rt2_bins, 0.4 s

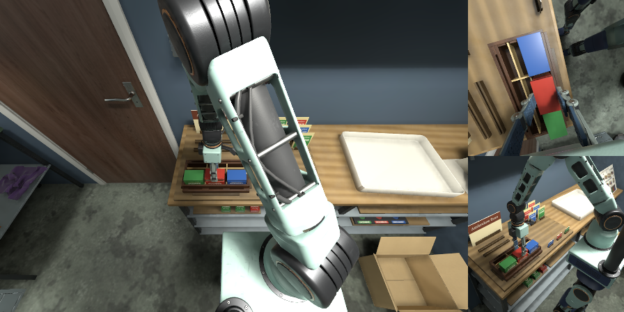R 371 215 923, -7 4 -100, -100 1 7, 49. Base. Head 0 55. Camera -8 135 1581, 57 0 -82, 0 -100 0

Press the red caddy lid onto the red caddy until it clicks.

0 126 129 125 128 128 128 181 128 128 128 128 128
